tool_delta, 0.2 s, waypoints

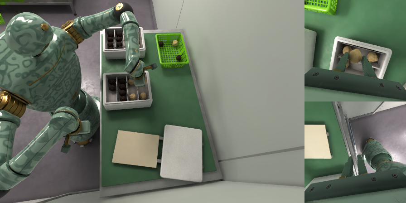R -248 763 168, 1 100 0, -99 1 -13, 14. L 14 780 475, 20 95 25, 14 22 -97, 40. Base. Camera 921, 8 91 41, 100 -9 0

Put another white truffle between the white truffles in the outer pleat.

R499500500 L496504502500499500499 B500500500
